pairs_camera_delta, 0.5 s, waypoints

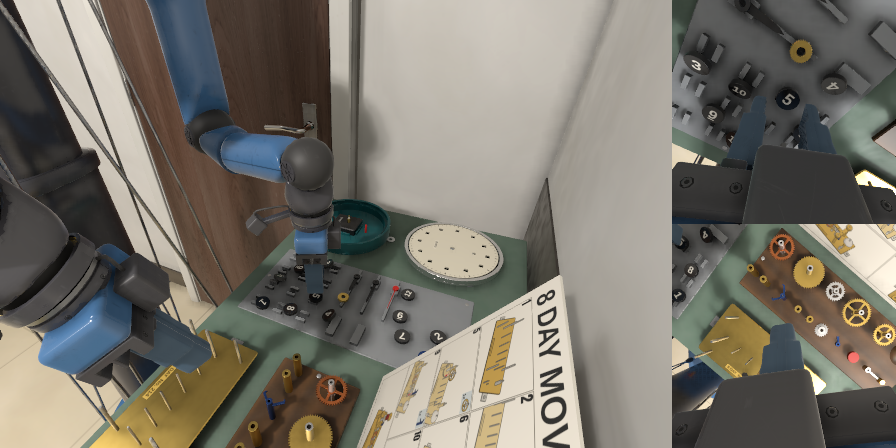R -142 128 331, 42 62 66, 43 50 -75, 0. L -37 98 609, 2 82 57, 0 57 -82, 34. Base. Camera 477, -2 -83 -56

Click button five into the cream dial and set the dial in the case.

R: position x=+0 y=+0 z=+0 | L: position x=-1 y=+13 z=+2 rotation rx=-0.6 ry=-0.7 rz=-0.2
